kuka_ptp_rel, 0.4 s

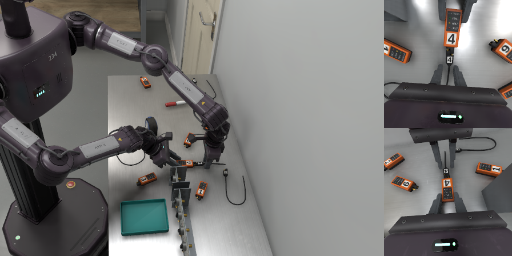R joints 67 2 -100 76 -24 -41 -78, 543 197 21, 59 42 -69, 57 -82 -1, 29. L joints 85 13 -123 29 -70 30 147, 637 262 16, -6 -4 -100, -58 82 0, 26. Torso joints 769. Base. Camera 947 -663 1182, -28 65 -71, 87 48 10

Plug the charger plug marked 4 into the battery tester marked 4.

R: GRIP(0.0)
L: GRIP(7.1)
